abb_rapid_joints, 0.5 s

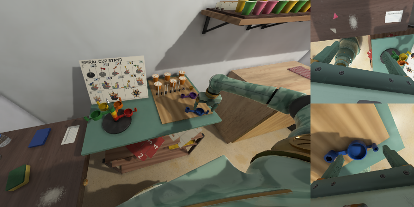R joints 39 72 -50 94 101 -92 -105, 406 -472 55, 0 0 -100, -50 -87 0, 99. L joints 112 78 -83 116 -130 141 -131, 361 387 347, 0 0 -100, 89 -45 0, 110. Torso joints 382. Base. Camera 124 -28 577, 62 -24 -75, -36 -93 0
T_ROB_R: MoveAbsJ [39.2,72.3,-50.2,94.4,101.2,-92.0,-104.5], vmax, fine, tool0;
T_ROB_R: g_MoveTo 99.1;
T_ROB_L: MoveAbsJ [112.4,78.4,-83.3,116.5,-130.1,140.6,-130.7], vmax, fine, tool0;
T_ROB_L: g_MoveTo 110.0;
Set_torso [382.0];
Set_base [0.0,0.0,0.0];

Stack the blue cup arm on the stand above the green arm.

T_ROB_R: MoveAbsJ [37.5,70.3,-50.7,92.0,98.2,-88.9,-106.3], vmax, fine, tool0;
Set_base [0.1,0.1,0.0];
